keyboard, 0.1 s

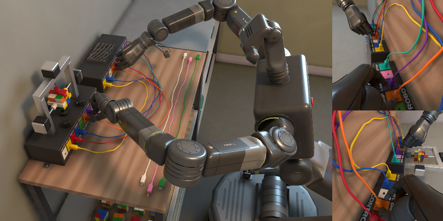R -199 867 1152, -72 65 24, -33 -1 -94, 8, tips 16 31 124, 16 64 125, 6 44 65, -10 43 58, -22 42 52. L -268 868 856, -74 66 8, -9 1 -100, 12, tips 16 -27 123, 16 -63 125, 6 -45 65, -10 -42 57, -21 -41 52. Base. Camera 930, 0 70 71, 100 0 0

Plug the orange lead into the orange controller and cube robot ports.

R> d8 r5 w1 e3 z4 index 0 -2 0 middle 0 -1 3 ring 0 -2 2 little 1 -1 2 L> d7 r5 s4 q3 z2 thumb 0 -1 0 index 0 2 1 middle 0 0 2 ring 0 0 -1
